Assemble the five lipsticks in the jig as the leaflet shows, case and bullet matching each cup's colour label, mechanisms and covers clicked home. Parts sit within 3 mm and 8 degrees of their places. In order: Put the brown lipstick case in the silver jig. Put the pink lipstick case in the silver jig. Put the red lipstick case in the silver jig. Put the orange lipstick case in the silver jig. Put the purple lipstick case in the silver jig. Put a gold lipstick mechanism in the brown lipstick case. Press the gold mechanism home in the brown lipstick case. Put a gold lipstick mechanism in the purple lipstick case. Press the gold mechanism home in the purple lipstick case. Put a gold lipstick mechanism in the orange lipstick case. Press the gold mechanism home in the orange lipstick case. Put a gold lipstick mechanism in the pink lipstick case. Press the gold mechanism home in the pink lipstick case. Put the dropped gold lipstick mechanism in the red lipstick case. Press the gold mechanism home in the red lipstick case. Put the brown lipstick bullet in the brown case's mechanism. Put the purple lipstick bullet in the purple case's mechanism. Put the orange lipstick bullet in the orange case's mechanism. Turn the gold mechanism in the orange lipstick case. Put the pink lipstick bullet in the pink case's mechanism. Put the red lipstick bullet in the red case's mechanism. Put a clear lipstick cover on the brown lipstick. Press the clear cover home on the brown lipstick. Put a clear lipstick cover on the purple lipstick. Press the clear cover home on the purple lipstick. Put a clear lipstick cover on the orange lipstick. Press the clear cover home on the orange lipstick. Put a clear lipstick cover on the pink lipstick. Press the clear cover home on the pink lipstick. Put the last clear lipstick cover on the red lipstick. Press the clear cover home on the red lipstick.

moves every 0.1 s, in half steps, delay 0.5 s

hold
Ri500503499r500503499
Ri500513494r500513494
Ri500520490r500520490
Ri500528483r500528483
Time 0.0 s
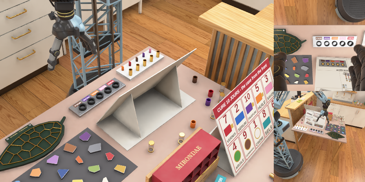C543 R449722525500600500572500570152t500408676i530590678m500590678r470590678e447588620

Ri500522485r500522485
Ri500512491r500512491
Ri500506495r500506495
Ri500503497r500503497
hold
R500498500t500504500m500497500
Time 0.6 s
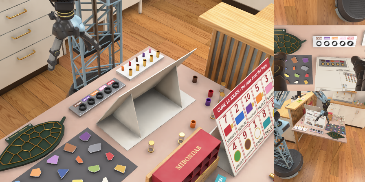C543 R449722525500600500572500570152t500407676i530615665m500590678r470615665e447588620

R500496500t500507500m500493500
Rt500510500m500490500
Rt500510499m500490499
Rt500510499m500490499
Rt500508500m500490500
Rt500507500m500490500
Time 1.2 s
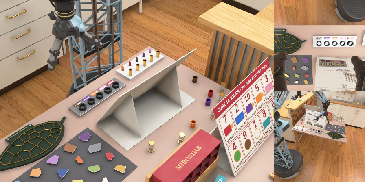C543 R449722525500600500572500570152t500408676i530621660m500589678r470621660e447588620

Rt500506500m500489500
Rt500507500m500489500
Rt500507500m500489500
Rt500508499m500489500
Rt500508500m500488500
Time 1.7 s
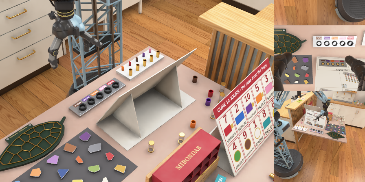C543 R449722525500600500572500570127t500423676i530621660m500573678r470621660e447588621

Rt500509500m500488500e499494496
Rt500509500m500488500e498488491
R500502500t500509500m500488500e496484489
Rt500509500m500488500e495484487
Rt500509500m500488500e495482487
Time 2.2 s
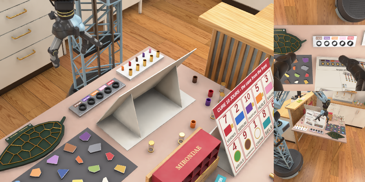C543 R449722525500600500572500570101t500432676i530621660m500557678r470621660e447588620

Rt500510500m500490500e495478485
Rt500511500m500495500e496476483
Rt500511500m500497500e494476480
Rt500512500e494476480
Rt500512500e494474480
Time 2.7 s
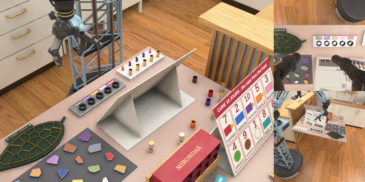C543 R449722525500600500572500570071t500444676i530621660m500539678r470621660e447585618

Rt500503499m500495499e495474478
Rt500510497i500501499m500482495r500501499e495474478
Rt500503500i500504497m500500501r500504497e495474478
Rt500504500m500505501e495476478
Re497476479
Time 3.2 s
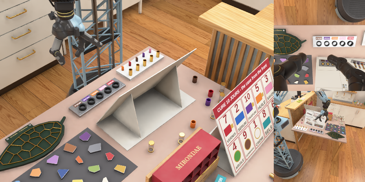C543 R449722525500600501572500570047t500459676i530621660m500529678r470621660e445579614

Re497476479
Re497476479
Re497478479
Re497478479
R502498500e498480481
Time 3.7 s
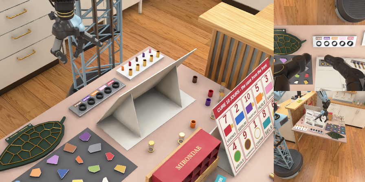C543 R449722525500600501572500570033t500468675i530623659m500524678r470623659e444573608

Re500482484
Re499486487
Re498488489
hold
Re501494496
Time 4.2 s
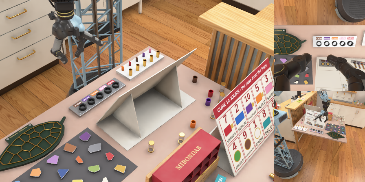C543 R449722525500600500572500570036t500469675i530625657m500528678r470625657e443567602

R500498502
hold
hold
hold
R517496506
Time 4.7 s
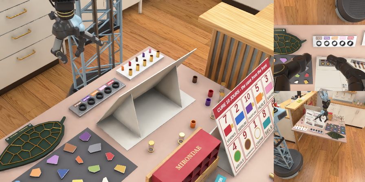C543 R449722525500600500572500570036t500469675i530625657m500528678r470625657e443564599

R538498515
R571510529
R595524540500502500500
R614536549
R621538554502502498500
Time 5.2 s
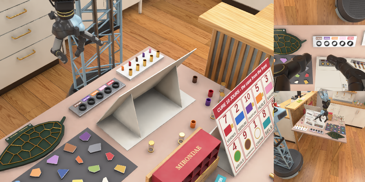C543 R449722525500600500572500570036t500469675i530625657m500528678r470625657e443564599

R624538557
R625536555502502498500
R625536555
R625536553
R626538551500502498500
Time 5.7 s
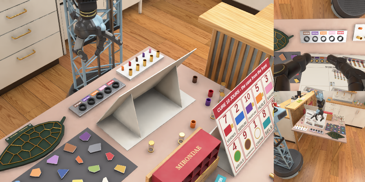C543 R471727534500600500572500569036t500469675i530625657m500528678r470625657e454562597

R626540549
R626540551
R623538555500500498500
R622536559
R621534562
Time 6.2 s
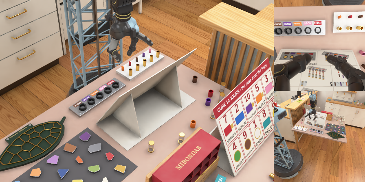C543 R503737548501600501573498568036t500469675i530625657m500528678r470625657e476563592

R623532563500500498500
R623530563
R622534559
R622538550500500498500e607536526
R616546533
